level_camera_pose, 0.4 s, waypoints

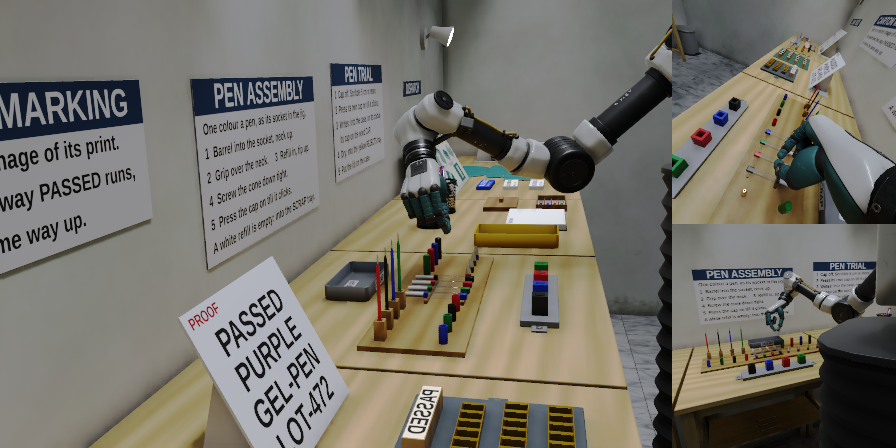R 190 275 1275, 29 95 -15, -33 -5 -94, 0, tips 16 37 122, 17 53 123, 6 44 73, -10 40 65, -21 39 58. Base. Camera 394, -1 20 98, 100 5 0
R547569569529595485467495406000t500500500i500500500m500500500r500500500l500500500 B500500500

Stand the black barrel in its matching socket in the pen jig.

R547575569529595485467495406006t499495502i499510503m500500502r500500501l500500501
